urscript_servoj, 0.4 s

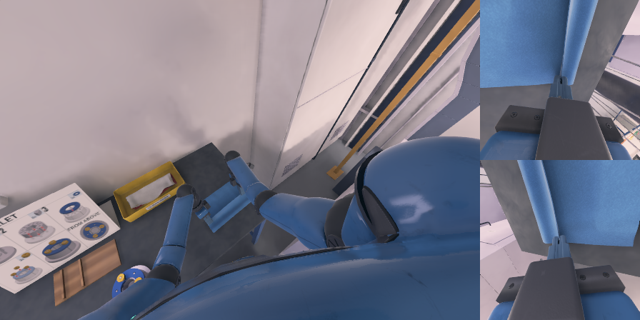R joints -4 25 53 -2 -103 -104, 473 -197 33, -42 -6 -91, 86 28 -42, 2. L joints -21 12 72 19 -99 -49, 392 15 32, -36 -21 -91, -87 -28 41, 2. Torso joints 840. Base. Camera 98 -28 906, 54 -22 -81, -38 -92 0
servoj([-0.0656, 0.4277, 0.9306, -0.0347, -1.7915, -1.8071]) # right
rq_move(250) # right
servoj([-0.3739, 0.2036, 1.2596, 0.3374, -1.7305, -0.8538]) # left
rq_move(250) # left
set_torso([0.840])
set_base([0.000, 0.000, 0.0000])

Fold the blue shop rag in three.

servoj([-0.0710, 0.4965, 0.7800, -0.0394, -1.7506, -1.7979]) # right
servoj([-0.3573, 0.2437, 1.1716, 0.3549, -1.7282, -0.8769]) # left
rq_move(255) # left
set_base([0.000, 0.000, 0.0002])
